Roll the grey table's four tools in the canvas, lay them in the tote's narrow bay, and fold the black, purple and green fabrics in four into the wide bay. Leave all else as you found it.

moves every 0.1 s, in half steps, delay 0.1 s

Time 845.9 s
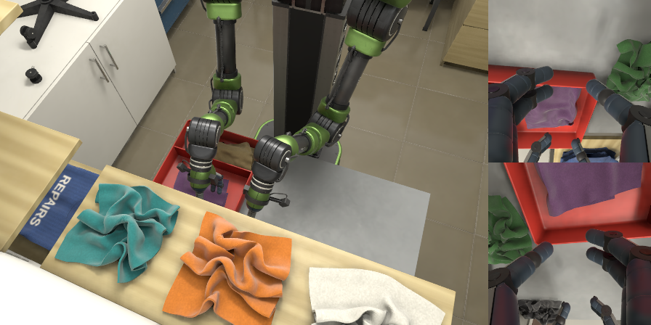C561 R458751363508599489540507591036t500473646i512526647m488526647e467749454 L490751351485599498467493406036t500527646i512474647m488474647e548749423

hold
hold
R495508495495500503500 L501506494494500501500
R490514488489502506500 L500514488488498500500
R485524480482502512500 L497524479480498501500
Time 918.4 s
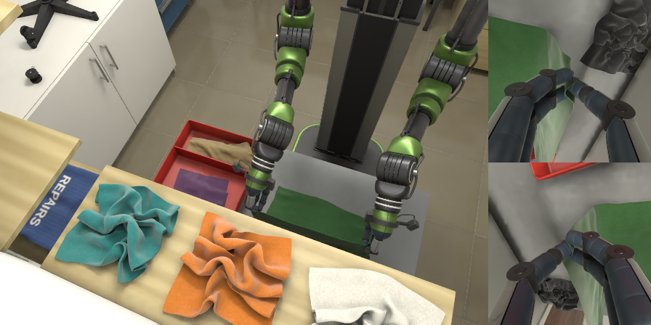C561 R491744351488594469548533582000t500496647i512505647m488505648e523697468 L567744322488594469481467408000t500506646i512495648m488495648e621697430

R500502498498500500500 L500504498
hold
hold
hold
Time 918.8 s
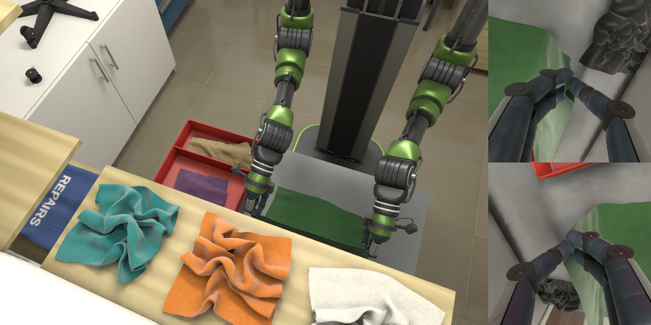C561 R491746350488594469548533581000t500496647i512505647m488505648e523696467 L567746321488594469481467408000t500506646i512495648m488495648e621696429

hold
hold
hold
R500498502 L500498502
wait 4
R505504509 L505502509
R508508517 L508508515
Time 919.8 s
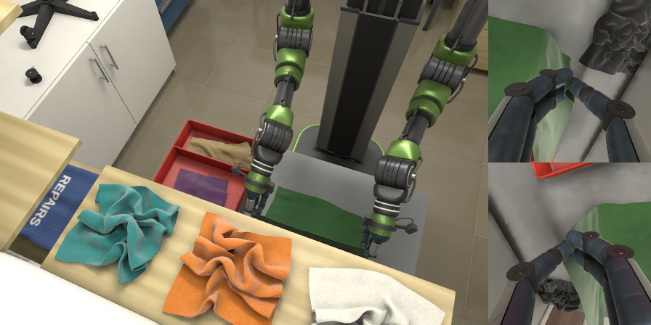C561 R491746350488594468548533581000t500496647i512505647m488505648e523696467 L567746321488594469481467408000t500506646i512495648m488495648e621696429

R514514526 L513516524
R517518533 L516520531498500500500
R519526535 L517526533
R517528535498500502500 L517528533
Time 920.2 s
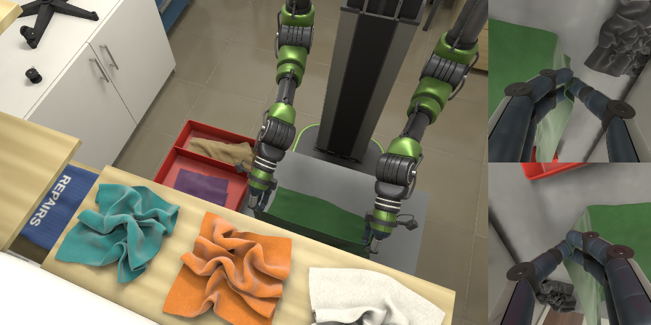C561 R493749354488594468548533581000t500496647i512505647m488505648e524697471 L569749325488594468481466408000t500506646i512495648m488495648e623697433

R515532533498498502500 L516530531498502500500
R516532531 L514532528
R515534533 L514534528498502502500
R518532531498498502500 L516532529
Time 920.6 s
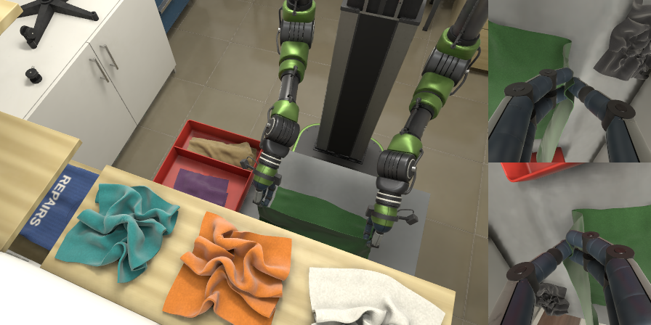C561 R496754360487594467547535581000t500496647i512505647m488505648e525698477 L571754330488594467480465408000t500506646i512495648m488495648e626698438

R517532533 L516532529498502500500
R518532531498498502500 L516530529498502500500
R515532533 L516532529496502499500
R516532531498498502500 L514532528
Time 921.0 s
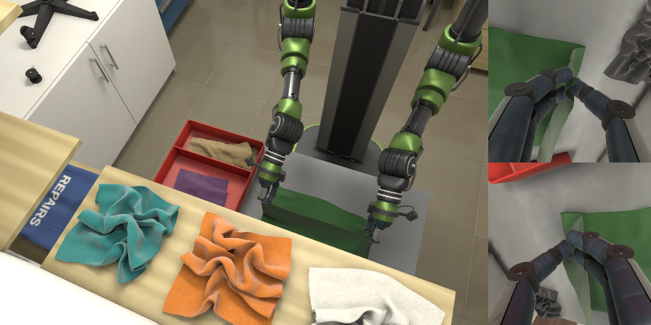C561 R499760365487593466546536581000t500496647i512505647m488505648e526698482 L574760335487593467479464409000t500506646i512495648m488495648e628698442

R516532531498498502500 L514534528496502499500
R516532531498496502500 L514534528
R516532531498496502500 L516532529496504501500
R517532533496496501500 L516532529496504501500
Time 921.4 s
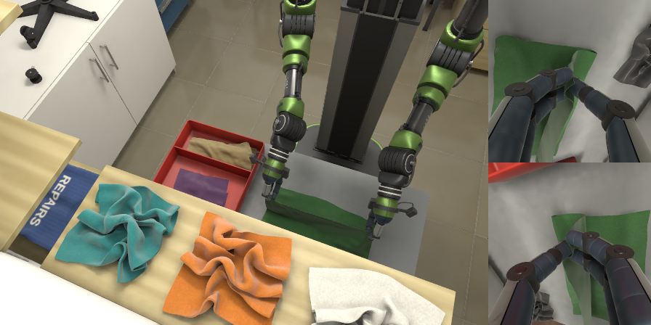C561 R502766370486593465544537582000t500496647i512505647m488505648e527698486 L577766339487593465478463410000t500506646i512495648m488495648e630698446

R517532533495498503500 L516532529496504501500
R517532533495498503500 L514532528496502499500
R516534531495496503500 L514532528496502501500
R516532531 L514532528494504501500
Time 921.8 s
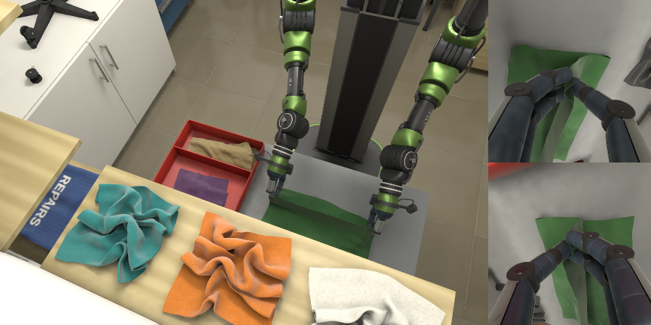C561 R505772376485592463542540581000t500496647i512505647m488505648e527698491 L579772344486592463477460411000t500506646i512495648m488495648e633698450

R516534531495496503500 L516532529
R518532531 L516532529494504499500
R516534531495496503500 L514532528494504501500
R514532530493496503500 L514532528492504501500
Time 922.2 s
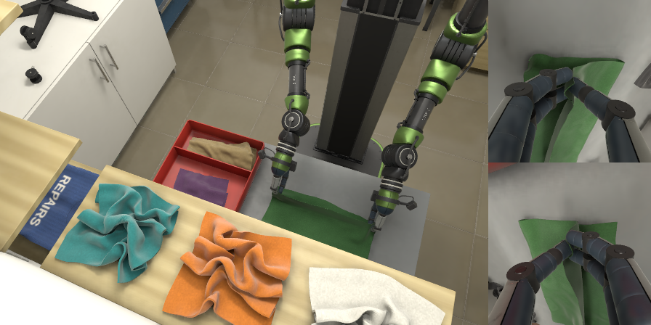C561 R508778381484590460540543581000t500496647i512505647m488505648e527697495 L582778348485590460475457413000t500506646i512495648m488495648e634697453

R510528526493496503500 L511528524
R509520520493498503500 L507520519494502501500
R504512511 L502510510
L501504506
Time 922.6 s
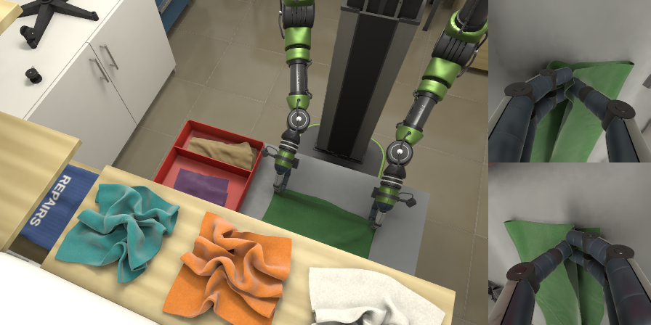C561 R510783385483589457537546581000t500496647i512505647m488505648e527697497 L584783352483589457474454415000t500505646i512495648m488495648e636697455

R500500502
hold
hold
hold
R501508504498500502500t500515492i500488494m500487494 L504506503498500500500t500484492i500513494m500514494
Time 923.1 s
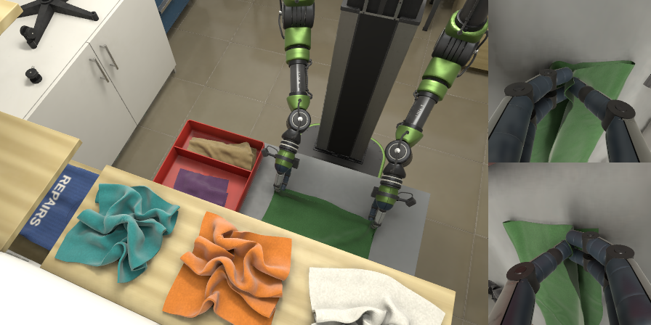C561 R510783385483588456537547580000t500496647i512505647m488505648e527697497 L584783352483588457474453416000t500505646i512495648m488495648e636697455

R503518507t500518490i500485493m500485493 L503514507496500501500t500482490i500516493m500516492
R504520511495500503500 L504518511494500501500t500481490
R506516511494498501500t500518490 L504514513493500503500
R506512513494498501500m500485493 L504512513
